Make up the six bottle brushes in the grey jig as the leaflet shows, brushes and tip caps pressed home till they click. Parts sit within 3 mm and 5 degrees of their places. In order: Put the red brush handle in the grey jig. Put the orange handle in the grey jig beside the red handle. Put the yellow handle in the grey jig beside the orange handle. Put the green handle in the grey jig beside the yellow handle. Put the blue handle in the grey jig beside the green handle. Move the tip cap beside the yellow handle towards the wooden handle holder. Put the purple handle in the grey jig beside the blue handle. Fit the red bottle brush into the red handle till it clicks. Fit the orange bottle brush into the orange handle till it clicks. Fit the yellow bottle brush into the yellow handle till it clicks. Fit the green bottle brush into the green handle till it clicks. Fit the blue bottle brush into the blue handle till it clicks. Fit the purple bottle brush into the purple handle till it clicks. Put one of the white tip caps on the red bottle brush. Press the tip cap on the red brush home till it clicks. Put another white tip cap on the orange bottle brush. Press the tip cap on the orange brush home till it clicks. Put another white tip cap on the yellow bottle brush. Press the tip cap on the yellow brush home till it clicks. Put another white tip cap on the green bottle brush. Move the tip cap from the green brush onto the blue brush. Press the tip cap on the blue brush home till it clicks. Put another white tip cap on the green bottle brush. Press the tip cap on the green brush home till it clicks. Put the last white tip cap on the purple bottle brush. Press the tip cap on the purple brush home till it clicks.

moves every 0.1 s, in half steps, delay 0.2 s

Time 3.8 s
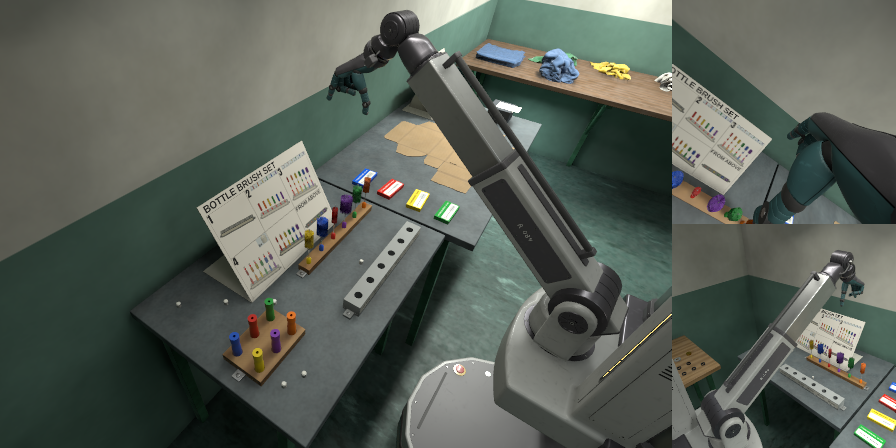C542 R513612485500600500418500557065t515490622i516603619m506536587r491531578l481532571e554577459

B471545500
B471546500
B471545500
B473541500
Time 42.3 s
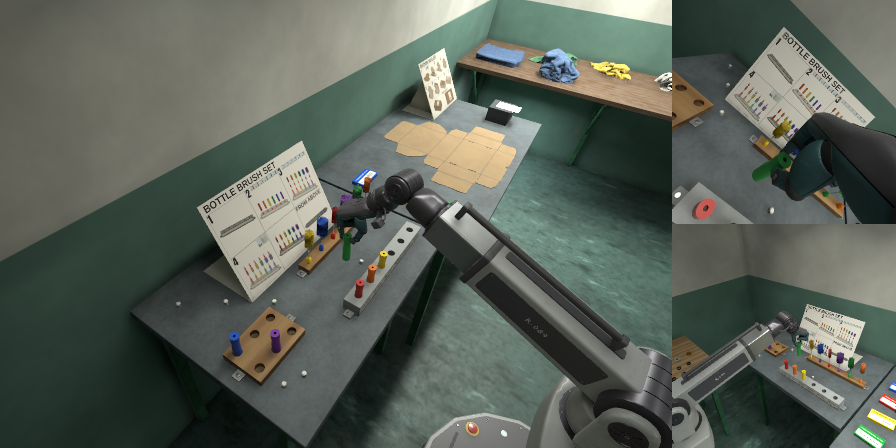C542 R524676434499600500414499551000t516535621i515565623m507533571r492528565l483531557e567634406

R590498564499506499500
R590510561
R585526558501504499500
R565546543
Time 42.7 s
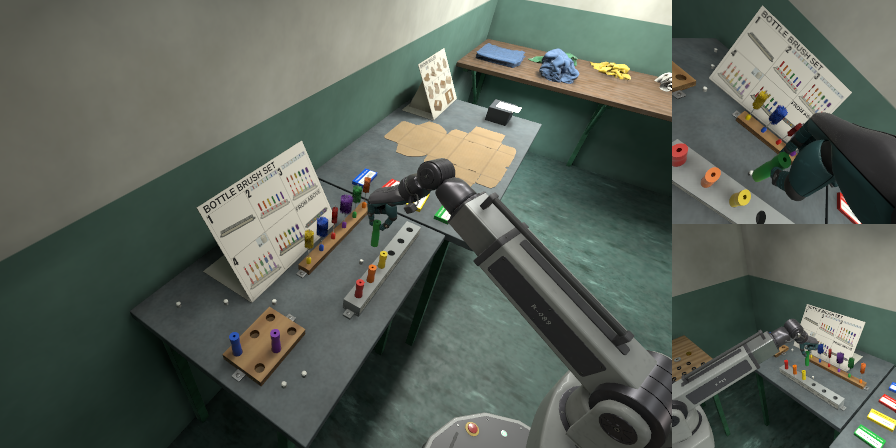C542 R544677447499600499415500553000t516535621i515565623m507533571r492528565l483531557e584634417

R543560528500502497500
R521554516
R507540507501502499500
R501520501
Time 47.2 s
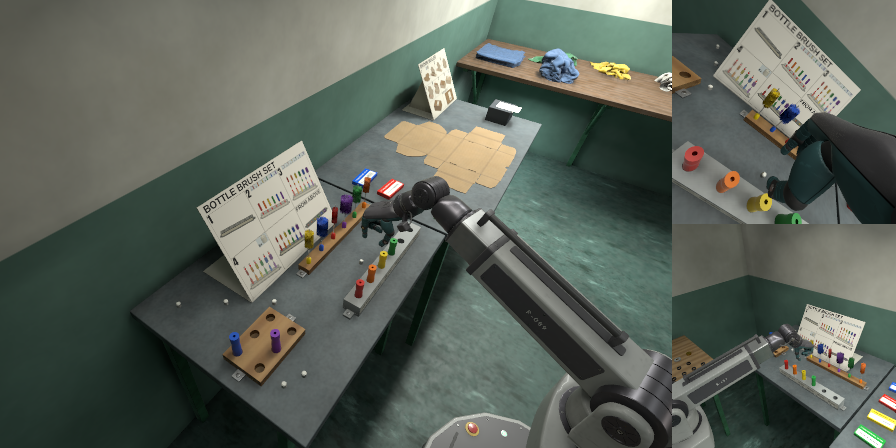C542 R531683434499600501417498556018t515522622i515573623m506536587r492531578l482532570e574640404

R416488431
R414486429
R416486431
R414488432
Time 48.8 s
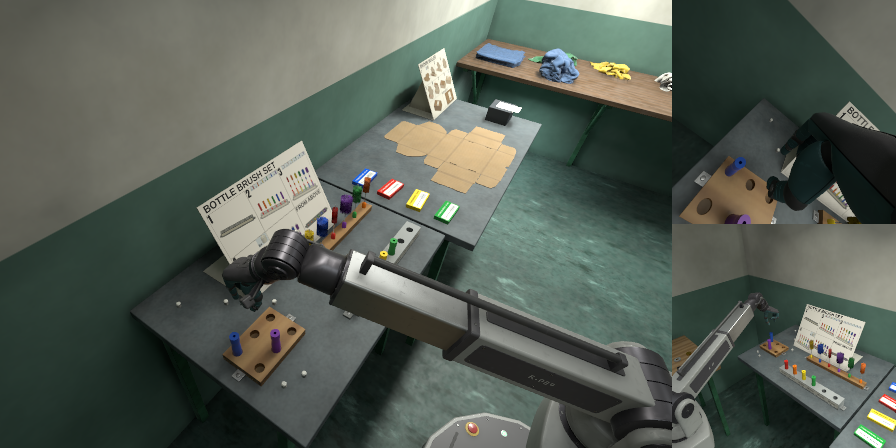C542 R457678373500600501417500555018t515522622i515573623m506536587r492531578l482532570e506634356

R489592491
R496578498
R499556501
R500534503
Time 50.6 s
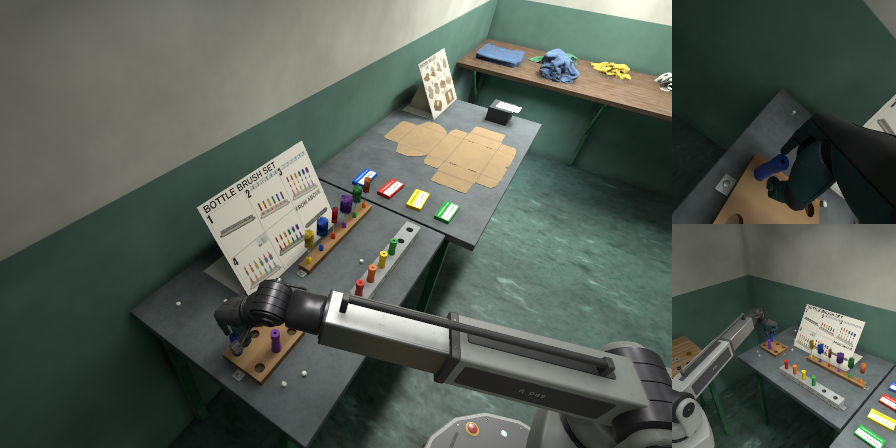C542 R454702370500600500417500555018t515522622i515572623m506536587r492531578l482532570e504654354

Rt500505500i501495500
Rt500504500i500499500
Rt500504500
Rt500504500i500498500
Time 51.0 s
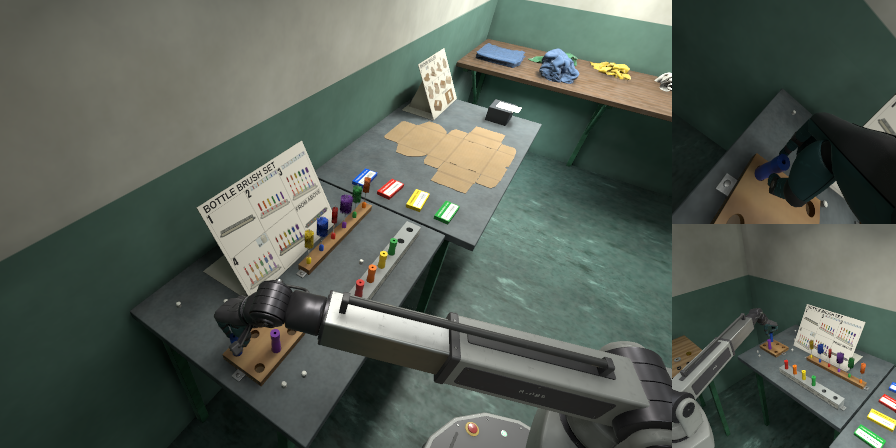C542 R454702370500600500417500555009t515527622i516565623m506536587r492531578l482532570e504655354

Rt500504500i501496499
Rt500505500i501495499
Rt500503499i500497500
Rt501510496i501491498m500499497r500499497l501499498
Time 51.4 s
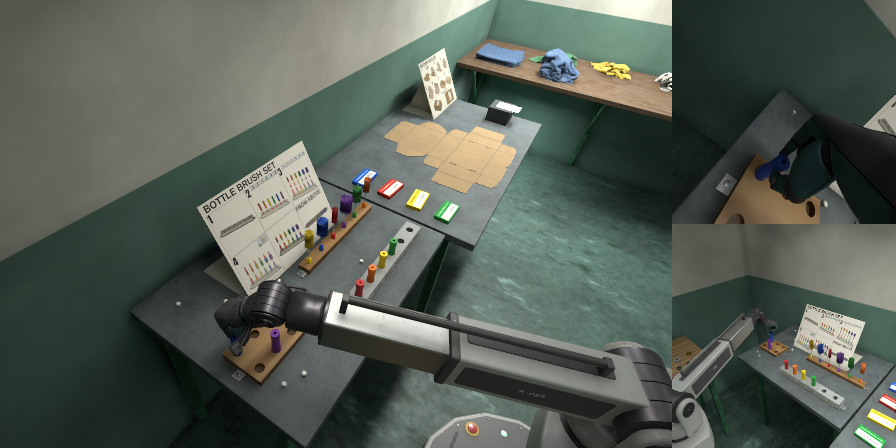C542 R454702370500600500417500555005t515530622i516564622m506536587r492531578l482532570e504655354

Rt502516494i502484496m500498496r500499496l502499496
R500492503t502517493i503482495m500498496r500499496
R500474503m500498496r500499496l502499496
R501450504500502500500t501512496i502488497m501498496r500499496l501499496
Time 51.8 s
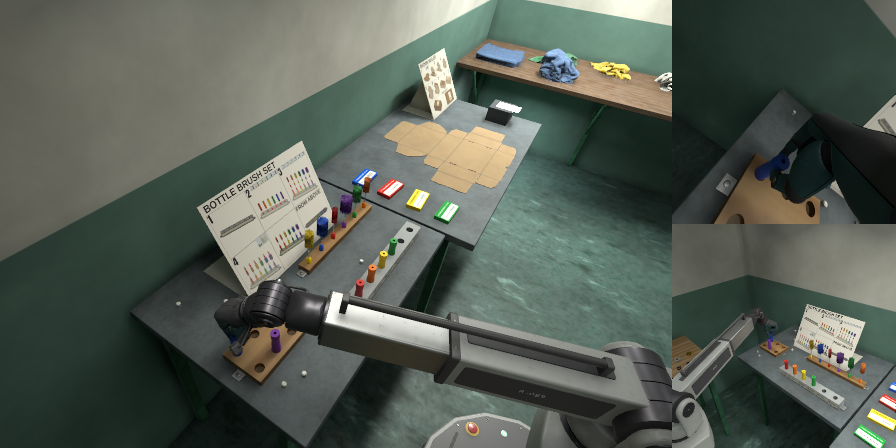C542 R454701370500600500417500555002t515532621i516563622m506535583r492530575l483531567e504654354

R505424509500506500500t500506499i501493499m501499496r500499496
R515412519500508500500m500499496r500499496l501499496
R531416536499508499500t501507498i501492498m500499496r500499496l501500497
R548434554499508499500t501510497i501490498m500499496r500499496l501500497
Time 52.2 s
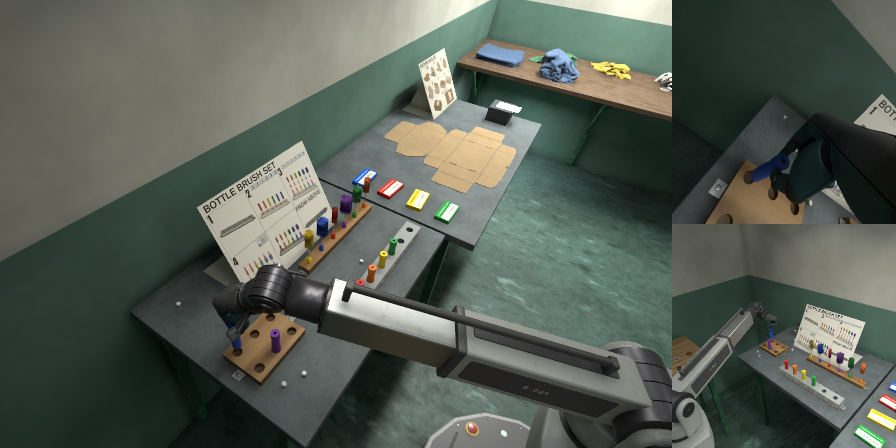C542 R455686372500600501419499558002t515531622i516563622m507533578r492529571l483530563e504641355

R559462568500510500500t502512496i502489498m500499496r500499496
R566486576500510500500t502514495i502487497m500499496r500499496l500500498
R568500579500510500500t502516494i502485496m500500497
R570508580500512500500t502518493i502484495m500500497r499500497l500501499
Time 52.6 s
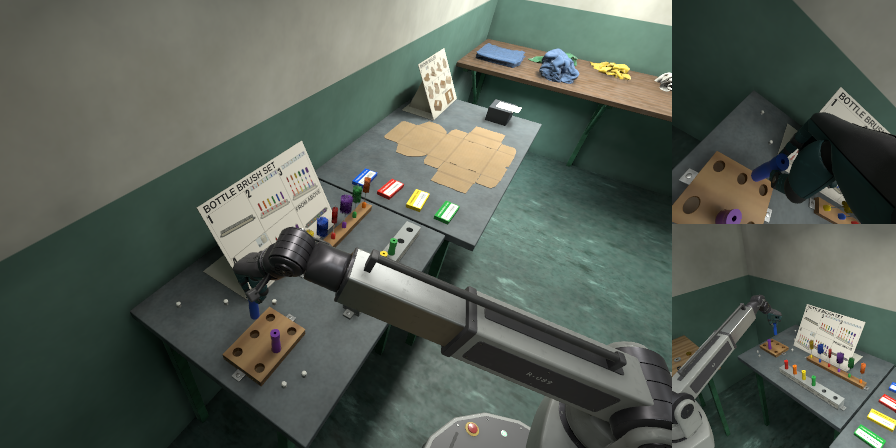C542 R468677386500600500423500564001t515531622i516562622m507532574r492528567l484530559e515633365

R570512577501512499500l500501499
R571512579501512499500t502517494m500501498
R570510580499514499500r500501498
R571510579499514499500t501514495i502485496r500501498
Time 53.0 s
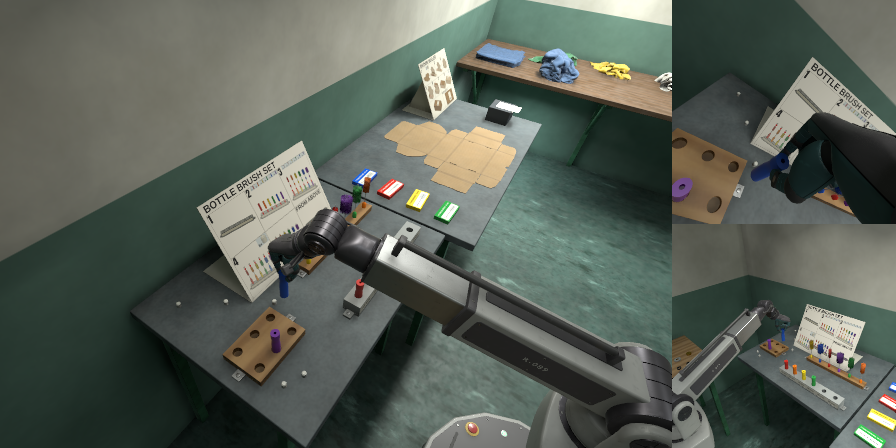C542 R484679403499600500429499570000t516532621i516562622m507532571r492528565l483531557e529635377

R571512579501512499500t502516494i503483496
R570512577501512499500
R570510577501514499500
R573510577501514499500
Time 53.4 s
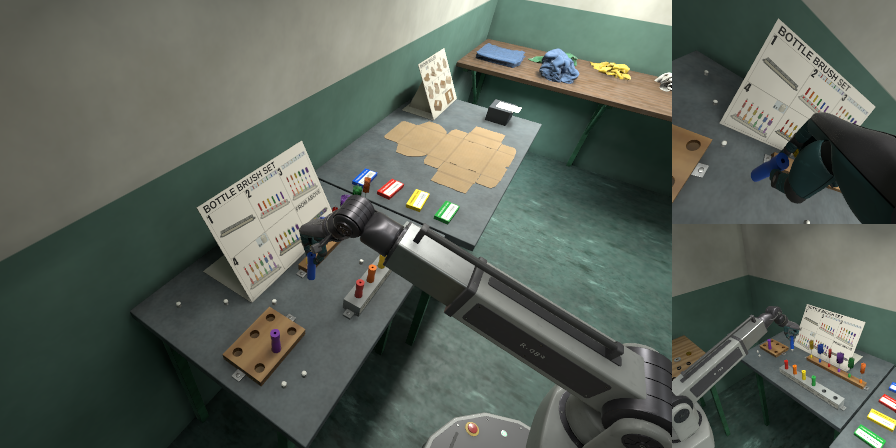C542 R499681420500600500436500577001t516531622i516562622m507533570r492529564l483531557e541638389

R573510574500514500500
R573510574500514500500
R574510576501512499500
R575510575501512499500
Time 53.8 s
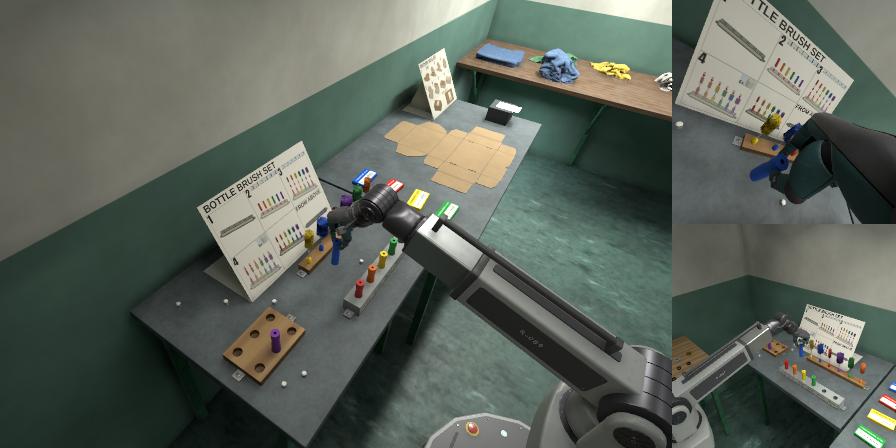C542 R516684437499600499445500583001t516531622i517561622m507533570r492529564l483531557e554640401

R576508572501512499500
R578508569501512499500
R581508563500512500500t502518493i501486496
R585508558500510500500
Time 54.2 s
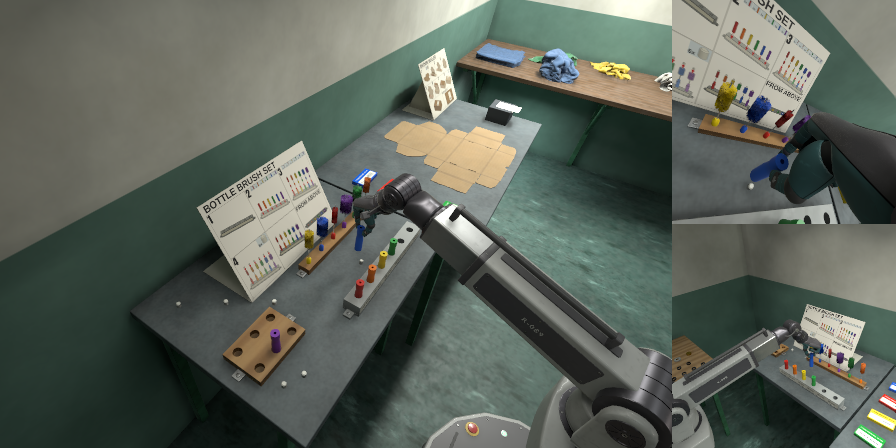C542 R533686453500600500453500588001t516531622i517561622m507533570r492529564l483531557e567641413

R589506548501510499500
R591506541500510497500
R581508534500508497500
R563512526501506499500
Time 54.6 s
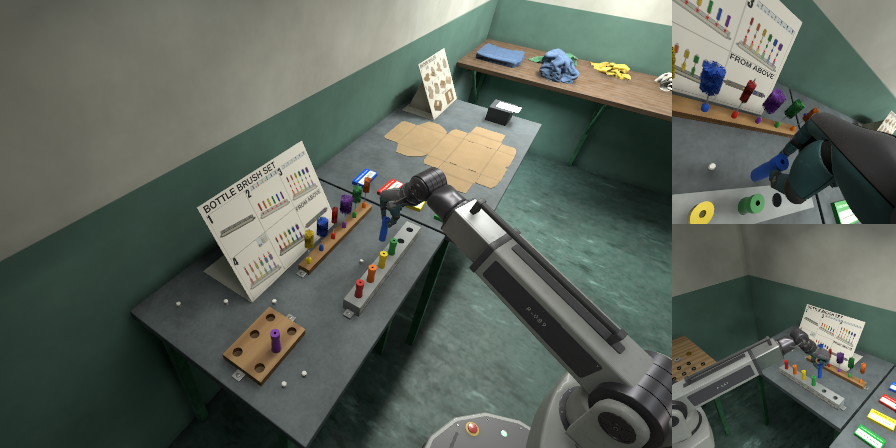C542 R553687464499600500460500591001t516531622i516561622m507533570r492529564l483531557e582643420

R542516518
R524514511
R510506505t502516494i502488496
Rt502511497i501493499l501500500
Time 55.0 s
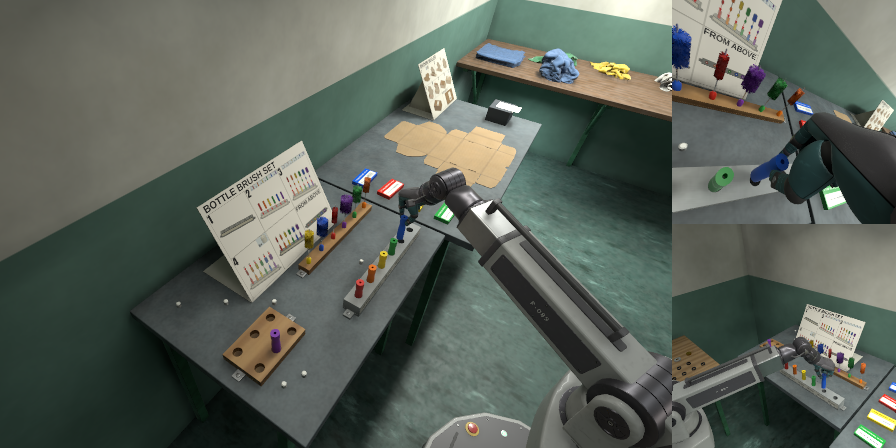C542 R564690468500600500462500592001t516531622i516561622m507533570r492529564l483531557e590645423

Rt501507498i500495499
Ri501494499l501500501
Rm500500501
hold
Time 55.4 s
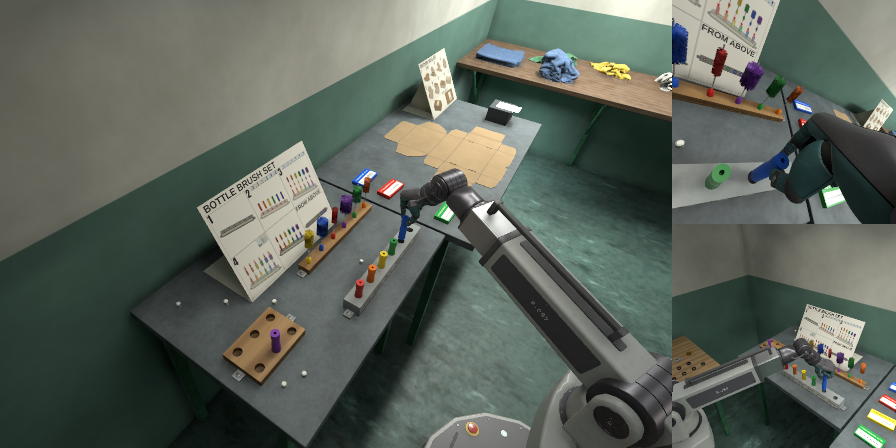C542 R564690468500600500462500592002t516531622i516563622m507533570r492529564l483531556e591645423

R497502500
hold
R497500500
hold
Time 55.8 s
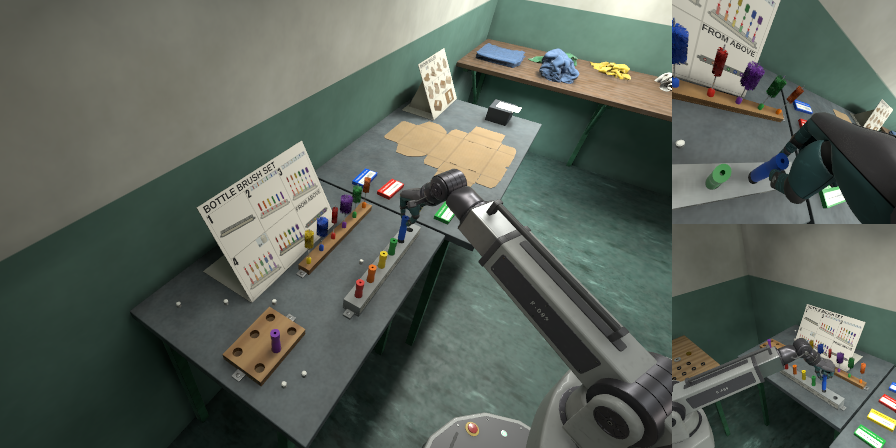C542 R564690468500600500462500592002t516531622i516563622m507533571r492529564l483531557e590646422

hold
R500508503499502499500
R501516504497502497500
R500520503
R501522501
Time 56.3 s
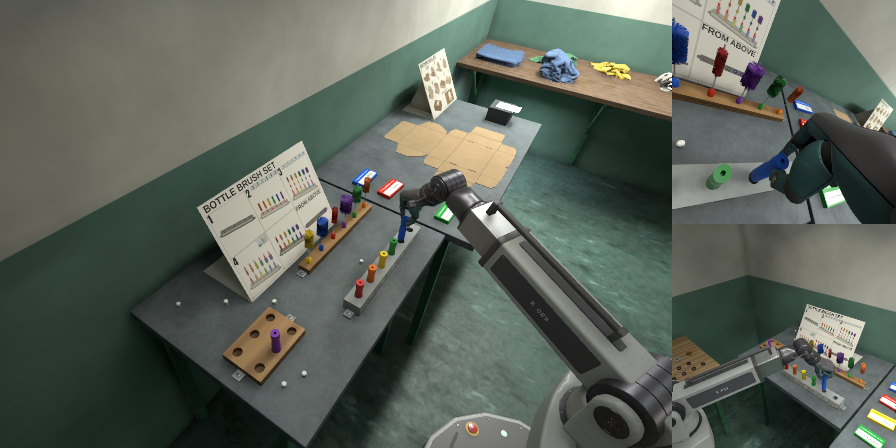C542 R564691468501600500463501593002t516531622i516563622m507533571r492529564l483531557e590647423

R500532500
R499540501
R499534501
R500520500
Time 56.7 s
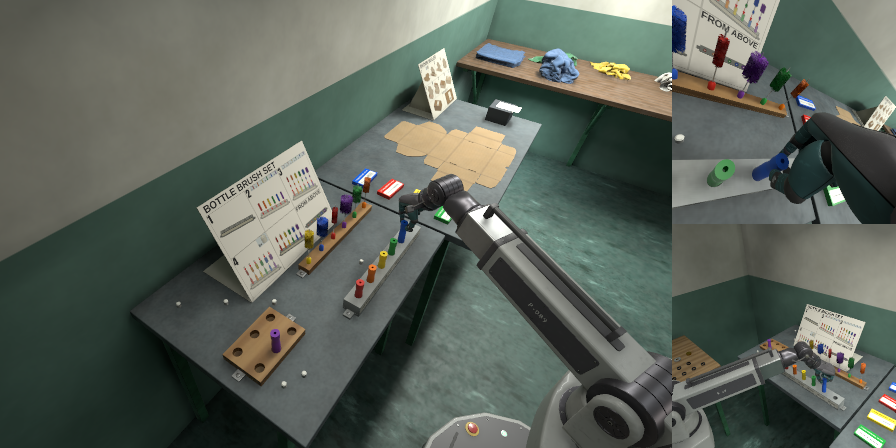C542 R564698468501600499463501593002t516531622i516563622m507533571r492529564l483531557e590652423

R500510500
hold
Rl501500502
hold
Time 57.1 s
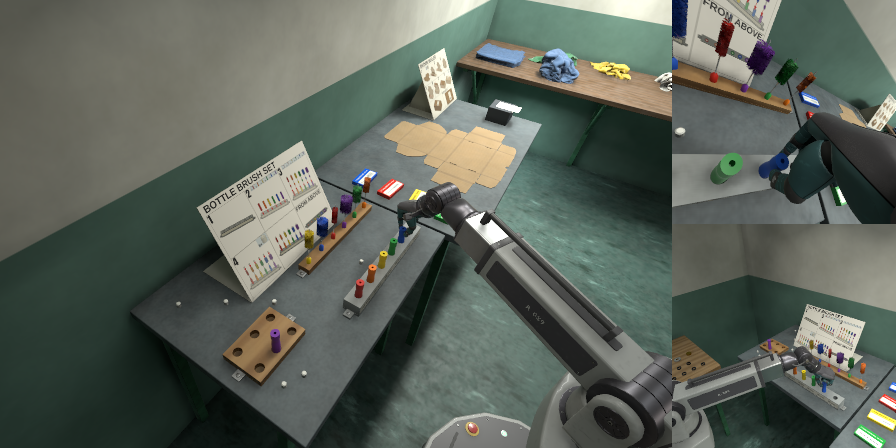C542 R564702468501600499463501593002t516531622i516563622m507533571r492529564l483531557e590654423

Rt500505498i500495499l500500501
R499500501t500502500i500498500r500500499
Rt500499500i500501500l500500499
hold
Ri500501500
Rt500499500i500501500
Rt500497500i499503501
Rt500495500i499507501m500500504r500500503l500500502
Ri500506500m500501506r499501507l500500508
Rt500498500i500504500m500502511r499501506l500499509
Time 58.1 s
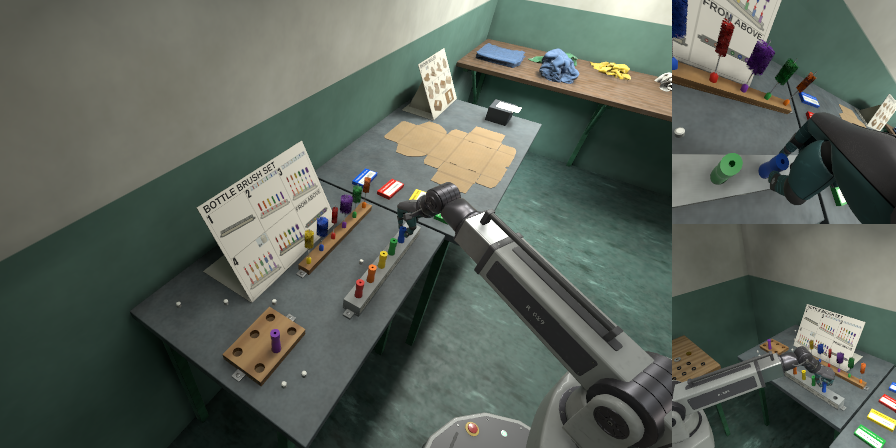C542 R564702468501600499463501593007t516528622i515565623m507533571r492529564l482531556e590654423

Ri500501500m500502507r499502510l500501507
Rm499503505l500501503
R499496501m499501503l501501502
R499478501m499501503r500501503l500501506
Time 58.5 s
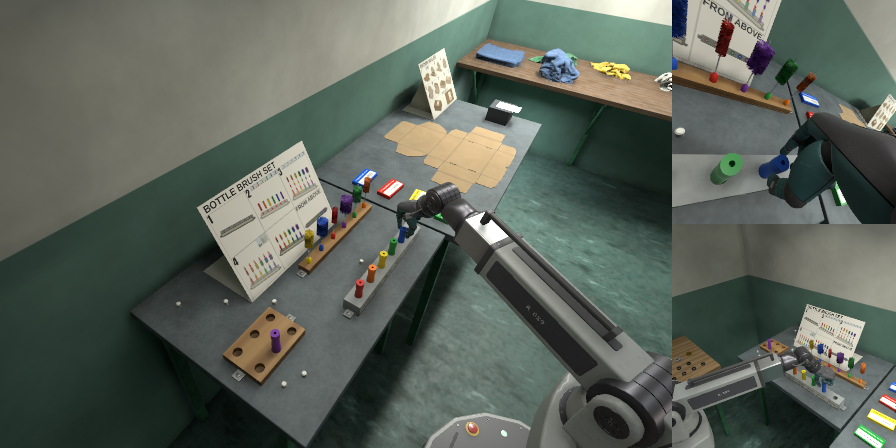C542 R564702468501600499463501593013t516525622i515571623m507535581r491530574l482531565e590654423

R497456500500504500500t499500500
R489438494500512500500m500501502
R474432486500518500500m500500502
R450460473500524500500
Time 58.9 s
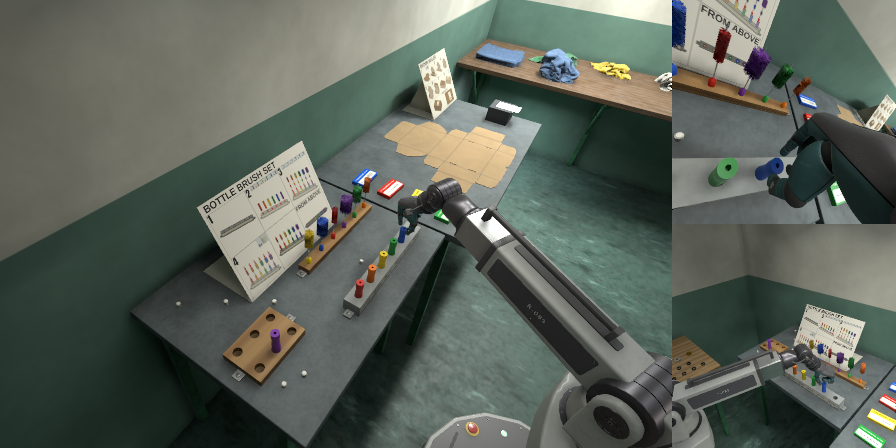C542 R564694468501600499465501594014t515525622i515570623m506536584r491531578l482532570e588647422

R428494461500528500500m500500502
R415520453500532500500
R415538451500536500500
R424556454500536500500
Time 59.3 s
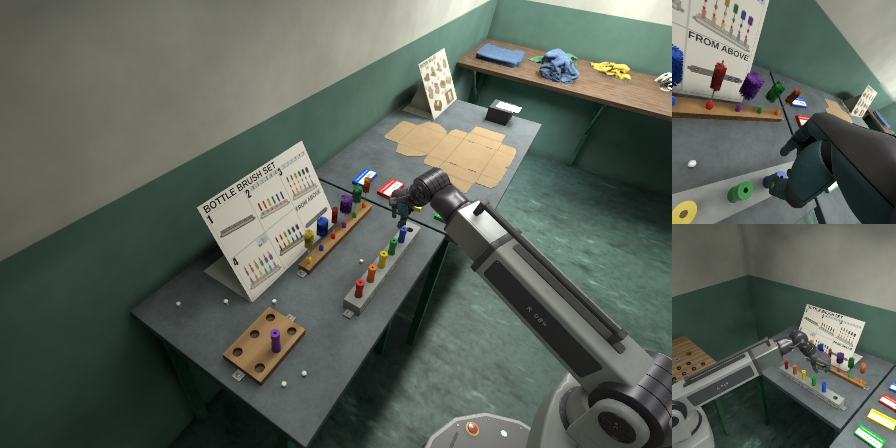C542 R551688461501600499484501599014t515525622i515570623m506536586r491531579l482532570e572644414

R436572461501534501500
R458580476501528501500
R478578488500522500500
R490562495500516500500
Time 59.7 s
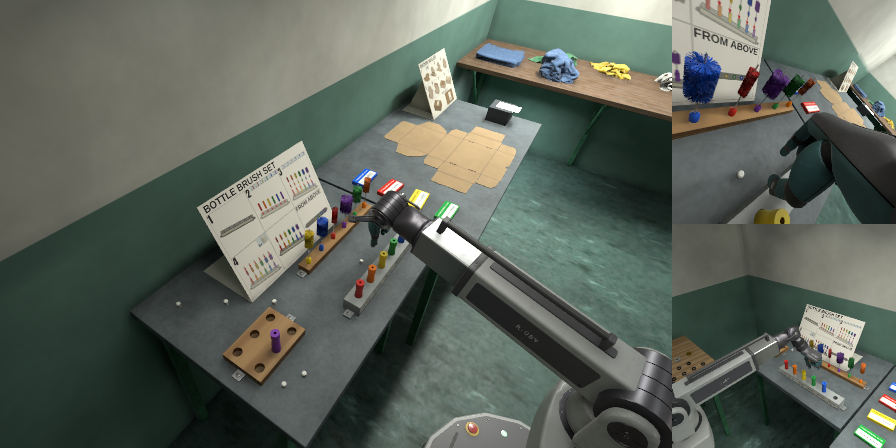C542 R536702452500600500511500599014t515525622i515570623m506536587r491531579l482532570e554657407

R496540498500510500500
R500520500
hold
hold
